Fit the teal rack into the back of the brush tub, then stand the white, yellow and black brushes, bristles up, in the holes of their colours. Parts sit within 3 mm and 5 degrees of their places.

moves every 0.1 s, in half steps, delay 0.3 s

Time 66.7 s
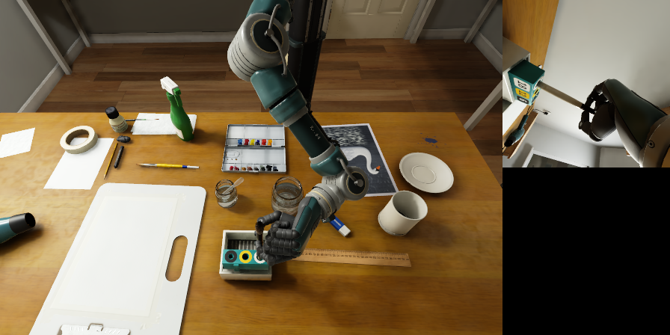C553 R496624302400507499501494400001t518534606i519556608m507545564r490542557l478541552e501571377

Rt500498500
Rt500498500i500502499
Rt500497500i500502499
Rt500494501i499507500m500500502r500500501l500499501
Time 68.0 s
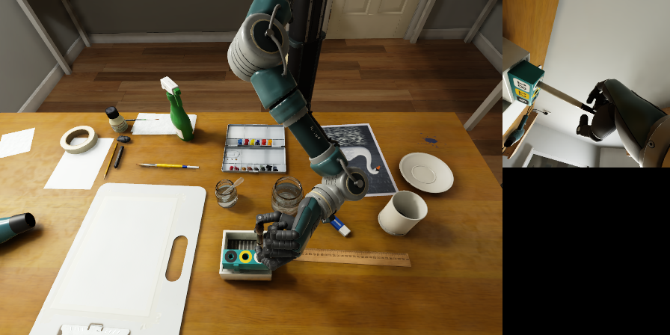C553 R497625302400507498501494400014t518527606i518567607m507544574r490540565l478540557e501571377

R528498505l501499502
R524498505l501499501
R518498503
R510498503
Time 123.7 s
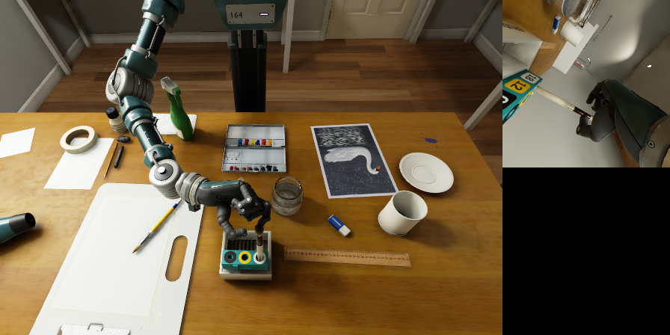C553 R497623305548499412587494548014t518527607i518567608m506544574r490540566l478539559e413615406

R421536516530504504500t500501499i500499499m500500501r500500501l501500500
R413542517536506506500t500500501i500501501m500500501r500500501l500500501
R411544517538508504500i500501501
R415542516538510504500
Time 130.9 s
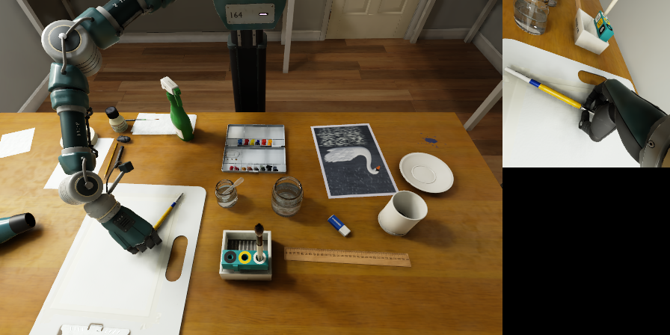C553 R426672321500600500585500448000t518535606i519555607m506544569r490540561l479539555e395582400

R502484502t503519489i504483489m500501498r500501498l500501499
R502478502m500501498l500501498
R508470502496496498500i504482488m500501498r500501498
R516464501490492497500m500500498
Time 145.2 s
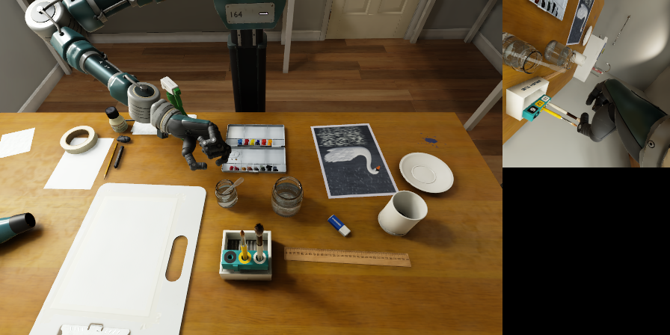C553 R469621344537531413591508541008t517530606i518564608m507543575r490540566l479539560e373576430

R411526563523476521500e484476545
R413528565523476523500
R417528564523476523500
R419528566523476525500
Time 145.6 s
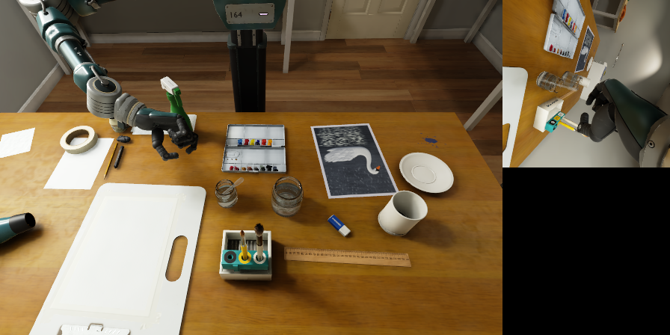C553 R450627357547550427580512559008t517530606i518564608m507543575r490540566l479539560e368571442

R422530570521476525500
R424532572521476527500
R428532574521476527500
R430534574519476527500
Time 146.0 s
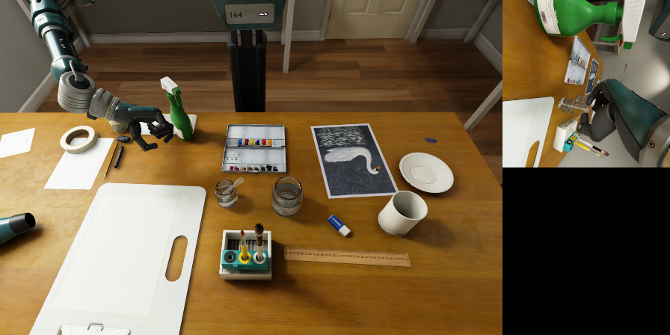C553 R433633372548568445566512574008t517530606i518564608m507543575r490540566l479539560e366568449

R434534578517476527500
R438534579518476529500
R442534581518476529500
R448536583518474529500
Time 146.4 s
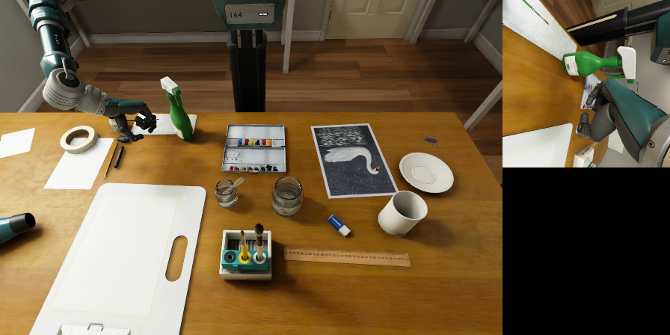C553 R416642390541584465549512587008t517530606i518564608m507543575r490540566l479539560e366566454

R452538587516474529500
R456540586514474529500
R459540588513476527500
R465544588513474527500
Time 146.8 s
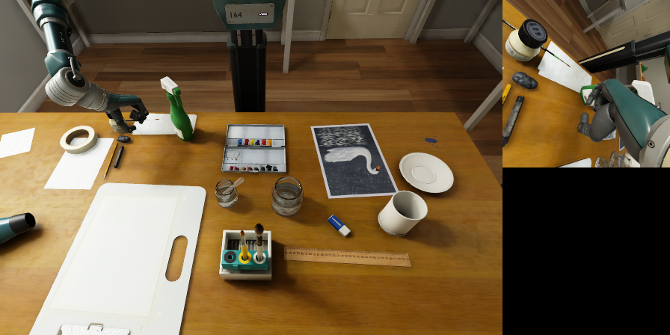C553 R405649406529594480532510594008t517530606i518564608m507543575r490540566l479539560e365565459

R471548588513474527500
R478550577509478524500
R485550563507482520500
R492546542505488512500
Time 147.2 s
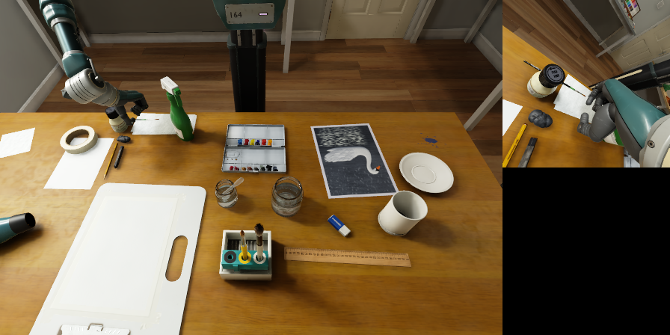C553 R396659425512599494513505599008t517530606i518564608m507543575r490540566l479539560e365564463

R497538522502494506500
R500522508
hold
hold
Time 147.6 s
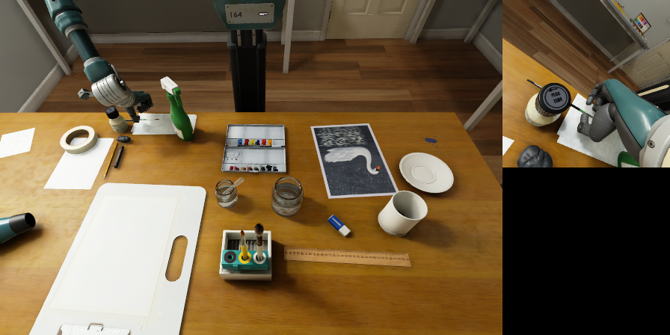C553 R393670437501600499501501600008t517530606i518564608m507543575r490540566l479539560e365567460

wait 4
R504500502
R508500502
R512502501502498502500
R514502499
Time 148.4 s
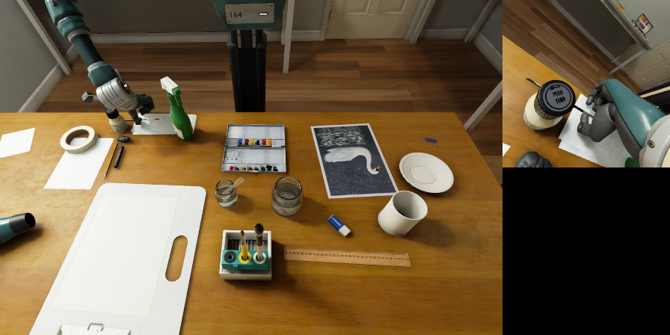C553 R393671437501600499501501600008t517530606i518564608m507543575r490540566l479539560e365567460

R512504499
R510504499500498500500
R508504502
hold
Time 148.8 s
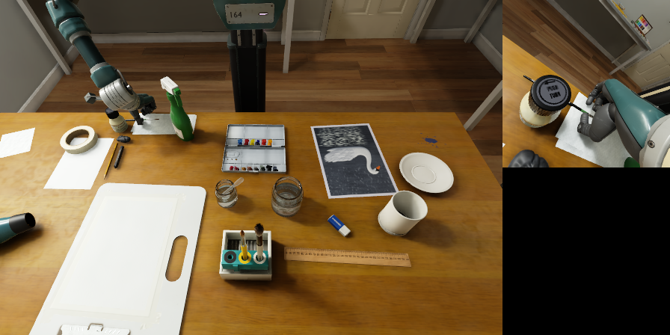C553 R395672437500600500500500600008t517530606i518564608m507543575r490540566l479539560e366568458

R502502502
R502504502
R502506502
R502506500
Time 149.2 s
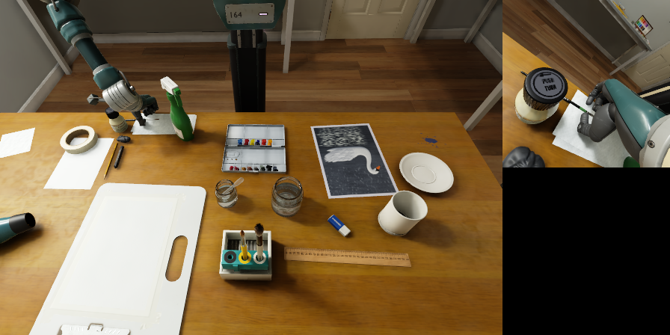C553 R396672437500600500499500600008t517530606i518564608m507543575r490540566l479539560e366569457

R500506500
R500506502
R502506502
R502498502
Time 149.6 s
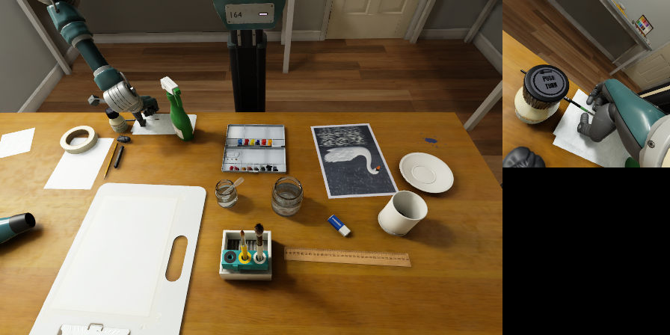C553 R396674436500600500499500600008t517530606i518564608m507543575r490540566l479539560e366570456

hold
hold
hold
hold
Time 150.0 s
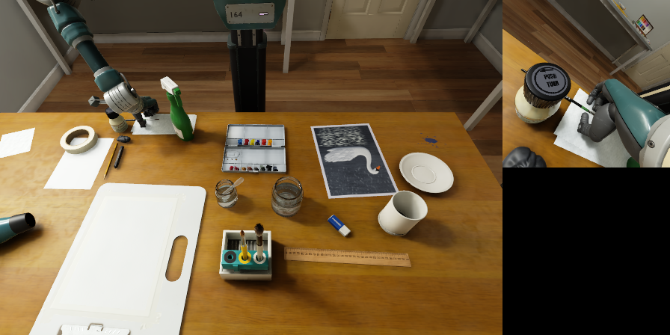C553 R396674437500600500499500600008t518530606i518564608m507543575r490540566l479539560e366570456

hold
R502500502
hold
hold
Rt500505500i500495500
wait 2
Ri501495500
R502502500t500501500
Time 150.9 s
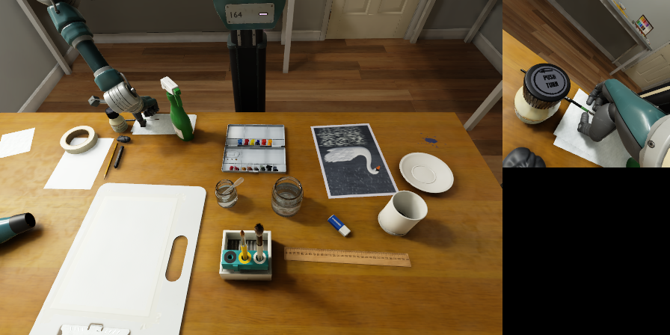C553 R396674437500600500499500600003t518533606i518560608m507543575r490540566l479539560e366570456

Rt500502500i501495500
R502500500t500503500i500496500
Rt500503500i500496500
Rt500500499i500500499
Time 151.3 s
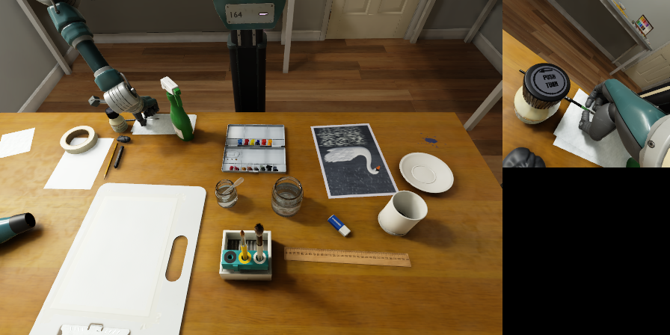C553 R396674437500600501499499600000t518536606i519555607m507543575r490540566l479539560e366570456

Rt500502498i500498498m500500497r500500498l500501498
Rr500500497l501500497
Rt501503499i501496499m500500497r500500497l501500497
Rm500500497r500500497l501501497
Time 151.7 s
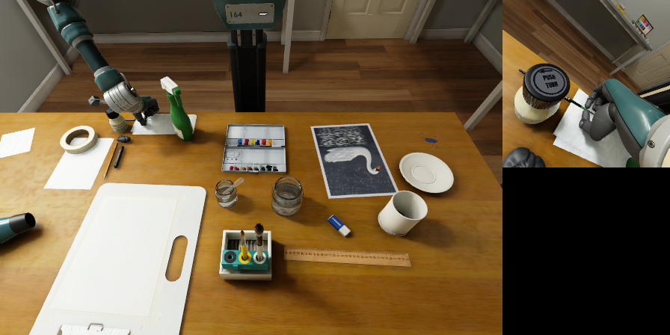C553 R396674437500600500499500600000t517536606i519554607m507543574r490540566l479539559e366570456

Rm500500497r500500497l501500497
Rt500503499m500500497r500500497l500500498
R502498502t500505497i500495497m500500497r500501498l500501498
R500494502l500501500
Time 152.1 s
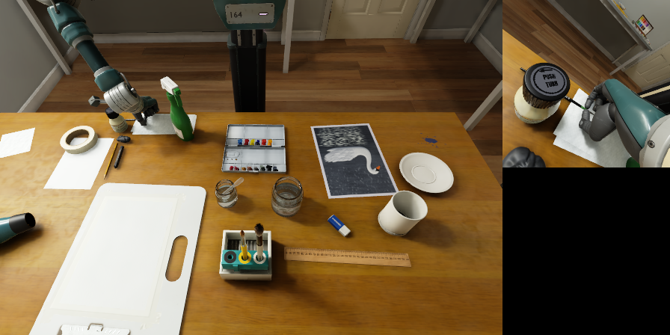C553 R396674437500600500499500600000t518537606i519553607m507543570r490540562l479539555e366570456

R500488500t501506497i501494497m500501500
R502482500t501507497m500500501r499500501
R502470502500502500500i502493496
R500454504502506500500t501508496i502492495
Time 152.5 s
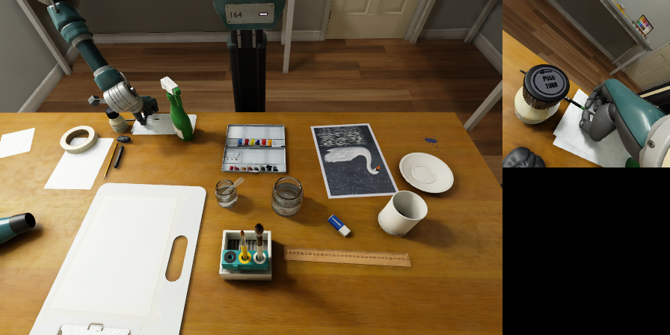C553 R396672437500600500499500600000t518537606i519553608m507544567r490541560l479540554e366569457

R500432504506514500500t501509496i501491495
R500408502510522497500
R502394492514528493500t501510495i499490494r500501499
R505390476515532489500t502511494i499490493m500500499
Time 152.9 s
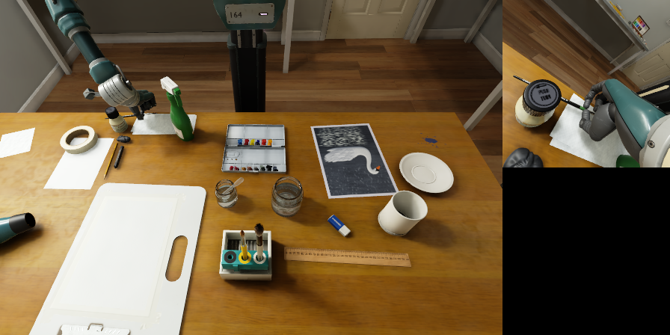C553 R396663437500600502504498600000t518537606i522553608m507543568r490541561l479540555e365565462

R512398453513534485500
R519408435511532481500t502513493i503489492l500500499
R524422421507528478500
R529436410503524476500t502514492i503488491m500501499r500500499
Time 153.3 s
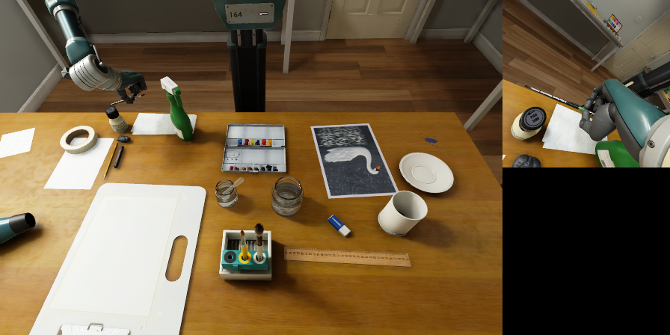C553 R397641433509599510525488596000t518537607i519553608m507544567r490541560l479540555e366560469

R537448402499520476500
R541458400497518476500t502515491i503487490r500501499l500501499
R543466400493514476500
R545472402489514477500t502516490i504486489m500500499r500501499
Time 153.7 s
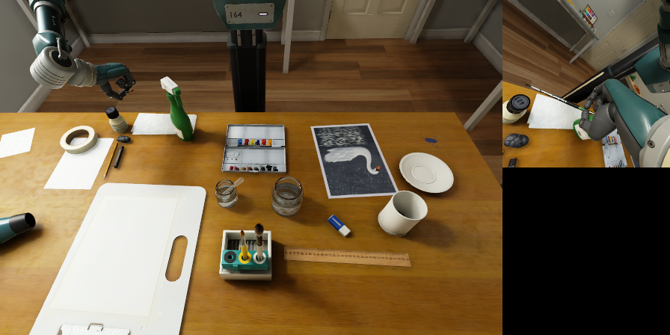C553 R403627415527596510539480590000t518537607i519553608m507544566r490541559l478540554e365564460

R549476401487514479500e511512433
R551480403487512479500t502517489i504485488m500500499r500500499l501500499e515510435
R553482403485512479500
R555486405483512479500t502518488i504484487m500500499r500500499
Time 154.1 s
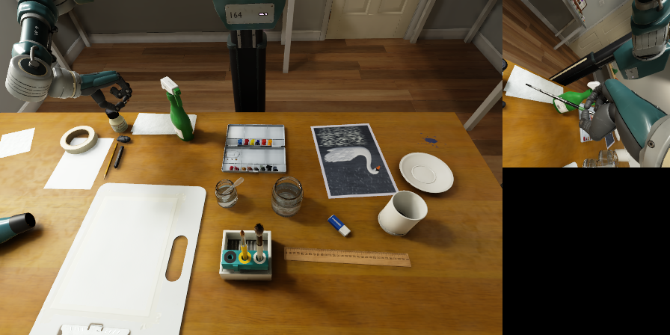C553 R412620393544590500544478587000t518537607i519553608m507545565r490543558l478541553e367568446

R557486407483512481500
R559488407481512481500t502519487i504483486m500500499r500501499
R561488409479512481500
R561488411479512481500
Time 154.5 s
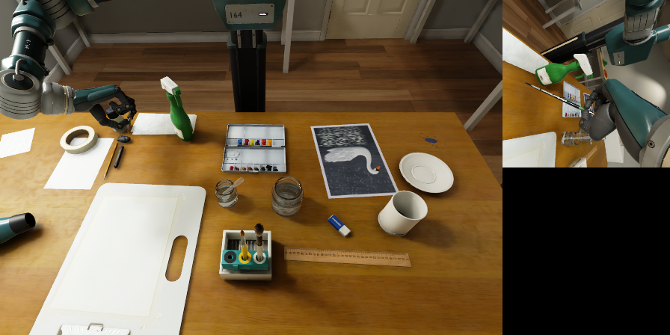C553 R423617372556582487548481586000t518537607i519553608m507545565r490542557l479541552e371571432

R564488413479512481500t502520487i504482485m500501499r500500499l500501499
R568490412477514483500
R572490414475514483500
R572490416475514483500
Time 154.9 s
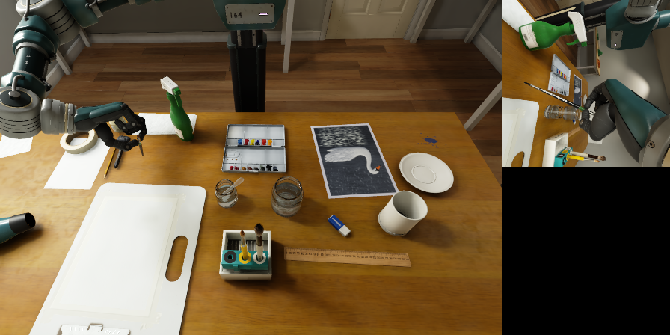C553 R436614351565570471553486584000t518537607i519553608m507545564r490543557l479541552e377575420

R574492418475516483500e536514456
R576492420473516483500e538520460
R580490422473518483500e540524462
R582492424473518483500
